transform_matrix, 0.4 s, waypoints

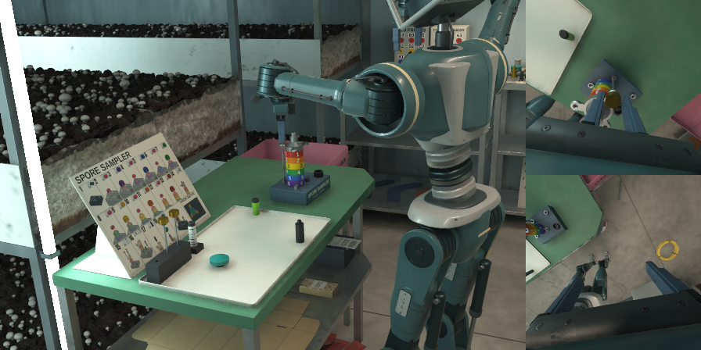R 354 -325 1315, 0 0 -100, 0 -100 0, 110. L 553 73 1063, 1 0 -100, 69 -72 0, 31. Base. Camera -866 1485 1653, 69 -64 -34, -69 -72 -6
right matrix: 1.000 0.001 -0.001 0.354 0.001 -1.000 0.001 -0.325 -0.001 -0.001 -1.000 1.315; gripper: 0.110
left matrix: 0.724 0.689 0.005 0.553 0.689 -0.724 0.000 0.073 0.004 0.003 -1.000 1.063; gripper: 0.031
base: 0.000 0.000 0.000

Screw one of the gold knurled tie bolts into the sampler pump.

left gripper: 0.026
